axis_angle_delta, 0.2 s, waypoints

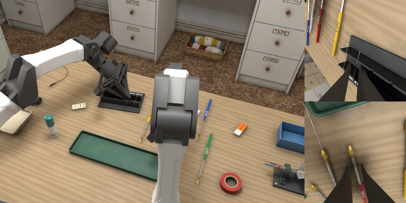R 397 -249 818, 19 -3 -98, 16 99 0, 20. L 510 -69 837, 3 -70 -71, -3 71 -70, 16. Camera -261 -332 1642, 68 15 -71, 23 -97 2

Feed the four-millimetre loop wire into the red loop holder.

right position: 0.2 0.0 -0.5; rotation: 0.40 -0.27 0.87 0.5
left position: 0.0 -0.4 0.0; rotation: -0.88 -0.03 0.47 0.9
